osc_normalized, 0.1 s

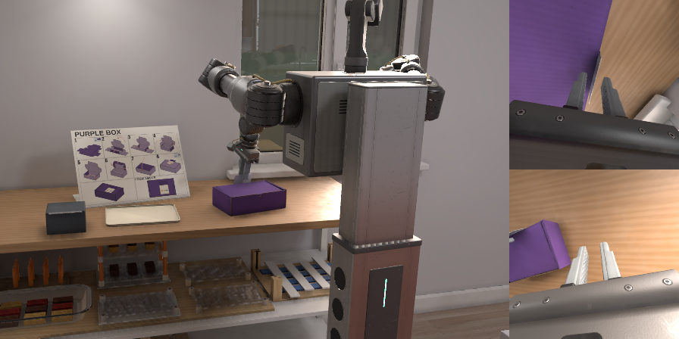R 551 -160 190, 42 17 -89, 4 -99 -17, 20. L 629 113 112, 25 4 -97, 96 14 25, 24. Base. Camera -1327 832 647, 90 -35 -24, -36 -93 3

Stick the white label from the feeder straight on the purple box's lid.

[0.000, 0.000, 0.000, 0.000, 0.000, 0.000, 0.64, 0.003, 0.000, -0.004, 0.000, 0.000, 0.000, 1.00, 0.000, 0.000, 0.000]
